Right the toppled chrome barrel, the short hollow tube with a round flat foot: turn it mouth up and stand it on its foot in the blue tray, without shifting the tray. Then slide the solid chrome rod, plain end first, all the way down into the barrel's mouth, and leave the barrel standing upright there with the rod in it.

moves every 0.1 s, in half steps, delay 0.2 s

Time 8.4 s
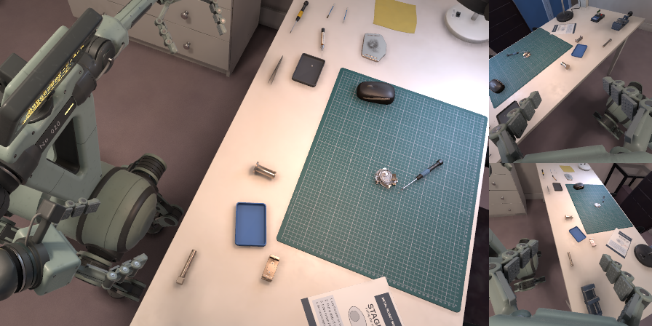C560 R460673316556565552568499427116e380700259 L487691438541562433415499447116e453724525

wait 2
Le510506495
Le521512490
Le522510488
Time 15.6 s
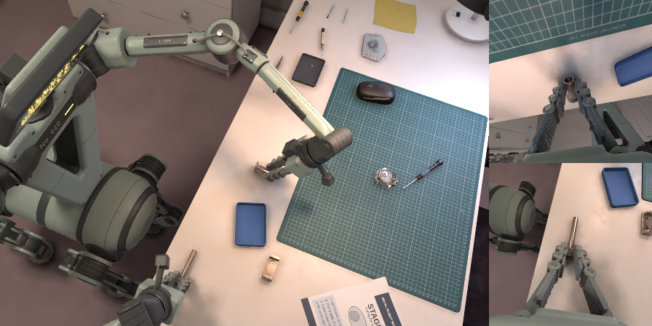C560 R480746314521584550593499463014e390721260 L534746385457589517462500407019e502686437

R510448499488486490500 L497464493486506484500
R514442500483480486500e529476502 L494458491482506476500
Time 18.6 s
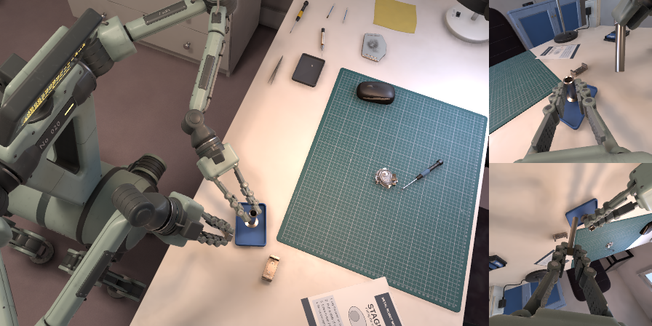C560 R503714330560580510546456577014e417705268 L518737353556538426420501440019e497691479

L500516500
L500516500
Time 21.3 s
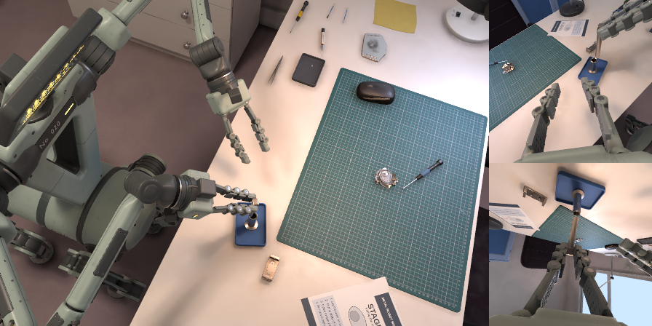C560 R516714348581556516484495599014e424709271 L520720385546564438420500440045e474680506

R501504503497496498500
hold
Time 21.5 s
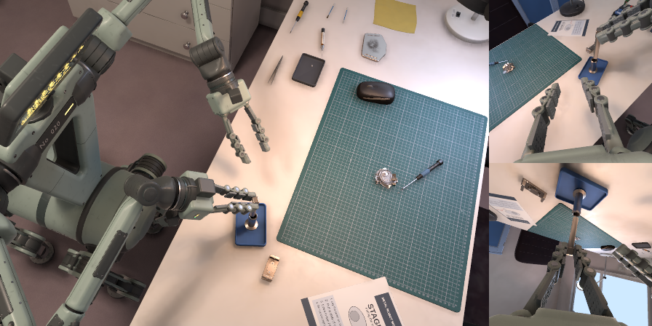C560 R516715349582555517480499598014e423710271 L520720385546564438420500440045e475680506

R500500500
hold
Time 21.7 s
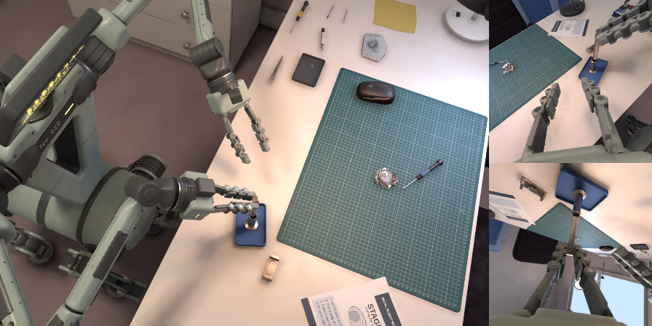C560 R516716349582555517480500598014e423710271 L520720385546564438420500440045e475680506

hold
R500504500
R501508498
R501514498
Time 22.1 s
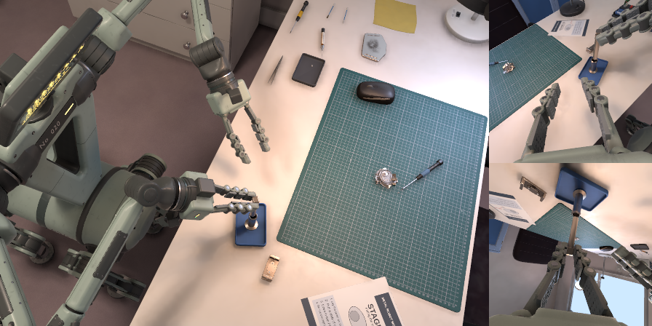C560 R516716349582555517480500598014e423710271 L520720385546564438420500440045e475680506

R500520500
R500528500
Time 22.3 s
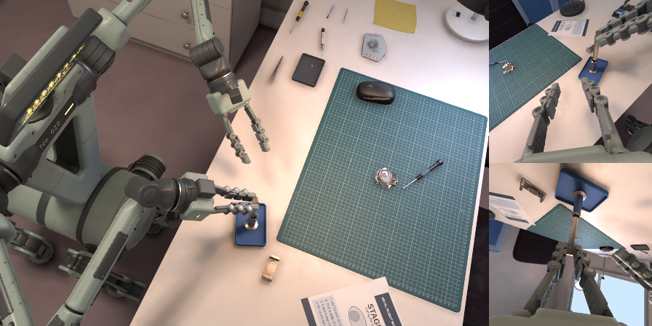C560 R516717349582555517480500598014e423711270 L520720385546564438420500440045e475680506

R500532500
R500534500
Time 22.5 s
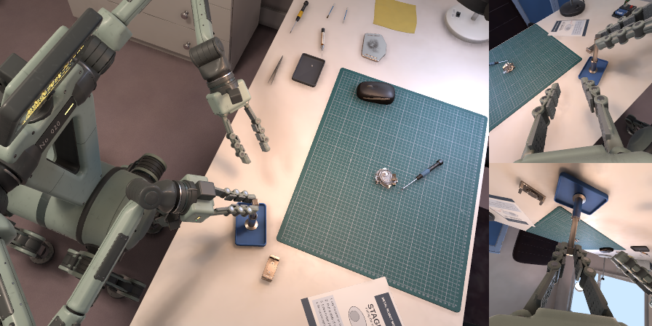C560 R516720349582555517480500598014e422712270 L520720385546564438420500440045e475680506

R500536500
R500532500
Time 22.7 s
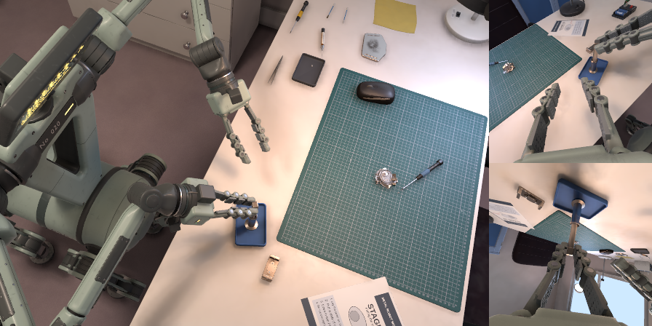C560 R516724349582555517480500598014e422714270 L520720385546564438420500440045e475680506

R500528500
R500518500
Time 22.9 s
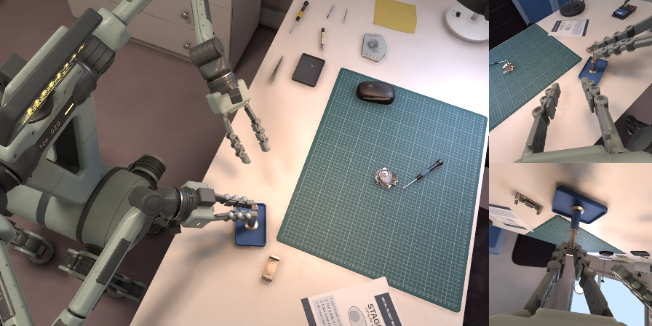C560 R516728349582555517480499598014e421717270 L520720385546564438420500440045e475680506

R500510500500498500510
hold
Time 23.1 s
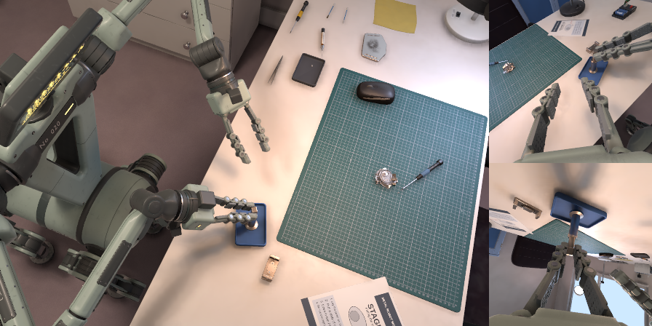C560 R516730349582555517480500598014e421718270 L520720385546564438420500440045e475680506

R500502500500500500500
hold
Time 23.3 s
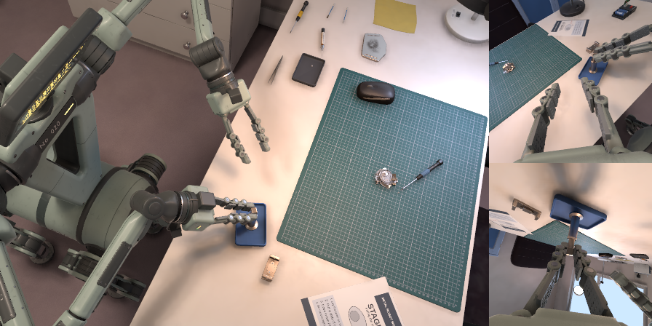C560 R516730349582554518479500598014e421718269 L520720385546564438420500440045e475680506

hold
hold
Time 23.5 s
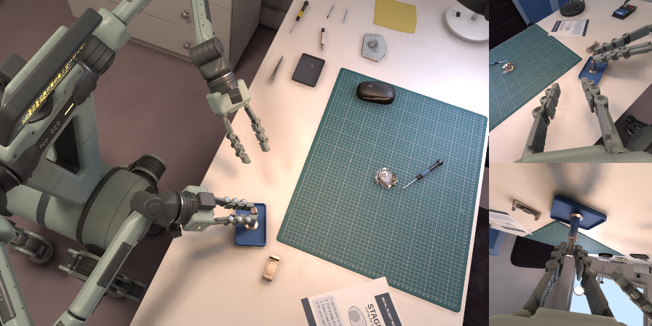C560 R516731349582554518479500598024e421718269 L520720385546564438420500440045e475680506

hold
R502492501
R504482500
